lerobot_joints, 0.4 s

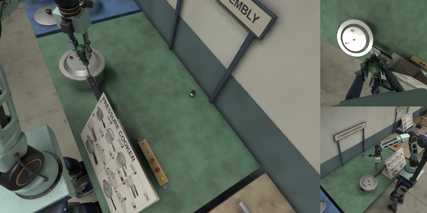R joints -35 15 19 100 -5 67 9, 320 348 1166, -1 -1 -100, 72 -70 0, 30. Torso joints 443. Base. Camera 246 -271 1767, 32 39 -86, 86 -49 10
{"j1.pos": -34.6, "j2.pos": 15.2, "j3.pos": 18.6, "j4.pos": 99.5, "j5.pos": -5.0, "j6.pos": 66.8, "j7.pos": 8.8, "grip.pos": 22, "t1.pos": 442.8, "forward.pos": 0.0, "left.pos": 0.0, "turn_left.pos": 0.0}

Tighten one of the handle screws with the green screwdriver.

{"j1.pos": -39.3, "j2.pos": 14.6, "j3.pos": 12.7, "j4.pos": 100.0, "j5.pos": -3.2, "j6.pos": 66.0, "j7.pos": 51.2, "grip.pos": 15, "t1.pos": 442.8, "forward.pos": 0.0, "left.pos": 0.1, "turn_left.pos": 0.0}
